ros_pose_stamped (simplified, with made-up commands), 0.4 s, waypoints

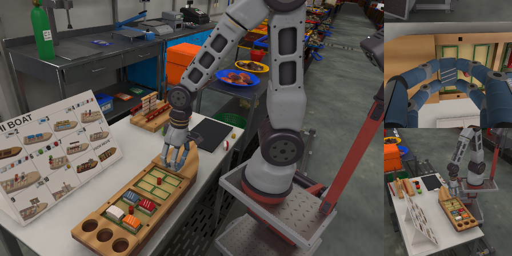R 500 -239 945, 8 3 -100, 94 32 9, 21, tips 18 -18 146, 18 19 146, -18 19 146, -18 -17 146. Base. Camera 956 265 1507, -62 -59 -52, -73 68 10
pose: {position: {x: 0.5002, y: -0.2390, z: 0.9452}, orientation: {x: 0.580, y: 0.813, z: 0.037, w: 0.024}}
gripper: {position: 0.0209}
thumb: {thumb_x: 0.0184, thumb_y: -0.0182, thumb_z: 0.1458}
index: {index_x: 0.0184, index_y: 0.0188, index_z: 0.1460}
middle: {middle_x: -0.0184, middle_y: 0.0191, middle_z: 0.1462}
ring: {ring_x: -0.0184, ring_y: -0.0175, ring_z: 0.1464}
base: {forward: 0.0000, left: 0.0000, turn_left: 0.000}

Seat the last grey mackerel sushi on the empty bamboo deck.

pose: {position: {x: 0.5107, y: -0.2344, z: 0.9287}, orientation: {x: 0.581, y: 0.813, z: 0.041, w: 0.026}}
gripper: {position: 0.0059}
thumb: {thumb_x: 0.0184, thumb_y: -0.0127, thumb_z: 0.1438}
index: {index_x: 0.0184, index_y: 0.0109, index_z: 0.1433}
middle: {middle_x: -0.0184, middle_y: 0.0099, middle_z: 0.1430}
ring: {ring_x: -0.0184, ring_y: -0.0084, ring_z: 0.1434}
base: {forward: 0.0000, left: -0.0001, turn_left: 0.000}
